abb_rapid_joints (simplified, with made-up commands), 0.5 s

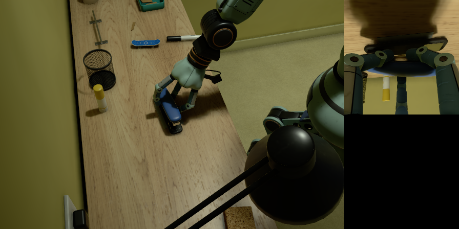R joints -42 20 118 -1 4 -65, 361 389 37, 29 41 -86, -33 89 31, 35, tips 0 -23 144, 18 6 143, -29 17 147. Torso joints 167. Camera 41 890 769, 32 -51 -80, -85 -53 0
MoveAbsJ [-42.4,20.5,118.3,-1.2,3.6,-64.9], v10, fine, tool0;
g_MoveTo 34.7;
Set_thumb [0.0,-22.9,143.6];
Set_index [18.1,5.9,142.7];
Set_middle [-29.5,17.3,146.9];
Set_torso [166.9];

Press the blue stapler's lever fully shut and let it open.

MoveAbsJ [-42.4,20.5,118.3,-1.0,3.6,-65.2], v10, fine, tool0;
g_MoveTo 60.2;
Set_thumb [0.0,-39.1,146.4];
Set_index [34.6,19.2,146.2];
Set_middle [-34.2,20.5,146.9];
